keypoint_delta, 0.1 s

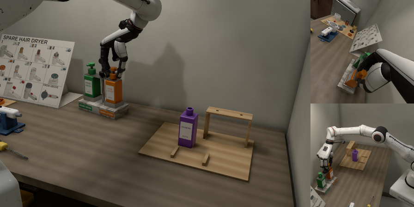R -153 306 1072, -1 100 0, -84 -1 55, 24, tips 21 43 176, 35 88 178, 9 88 177, -14 58 82, -30 58 73. Base. Camera 1306, 1 37 93, 100 -4 0

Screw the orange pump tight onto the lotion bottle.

R499498500487500504519501498t501514496i498490497m500493497r499501499l500500499 B500500500
